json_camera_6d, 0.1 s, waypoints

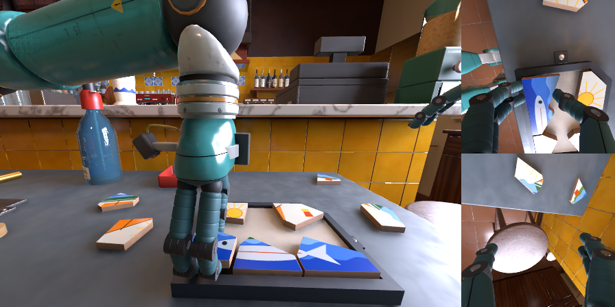R 390 -25 241, 16 79 59, -22 -55 80, 126, tips 0 -75 146, 12 74 147, -12 74 147. L -23 107 188, -1 97 22, 19 -22 96, 42, tips 0 31 145, 12 -30 147, -12 -27 146. Base. Camera 185, 0 -98 -21
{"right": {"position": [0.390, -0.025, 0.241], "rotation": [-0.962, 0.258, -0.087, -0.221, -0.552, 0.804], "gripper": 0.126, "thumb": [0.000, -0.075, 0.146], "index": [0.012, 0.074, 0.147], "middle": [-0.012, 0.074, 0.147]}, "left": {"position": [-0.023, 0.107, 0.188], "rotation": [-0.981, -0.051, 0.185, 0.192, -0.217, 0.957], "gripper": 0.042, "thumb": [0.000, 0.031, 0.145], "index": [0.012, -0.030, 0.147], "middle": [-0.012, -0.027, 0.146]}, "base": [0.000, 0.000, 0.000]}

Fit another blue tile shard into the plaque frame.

{"right": {"position": [0.391, -0.025, 0.241], "rotation": [-0.963, 0.251, -0.097, -0.224, -0.552, 0.803], "gripper": 0.126, "thumb": [0.000, -0.075, 0.146], "index": [0.012, 0.074, 0.147], "middle": [-0.012, 0.074, 0.147]}, "left": {"position": [-0.023, 0.112, 0.189], "rotation": [-0.982, -0.042, 0.186, 0.190, -0.219, 0.957], "gripper": 0.027, "thumb": [0.000, 0.021, 0.143], "index": [0.012, -0.023, 0.144], "middle": [-0.012, -0.019, 0.144]}, "base": [0.000, 0.001, 0.000]}
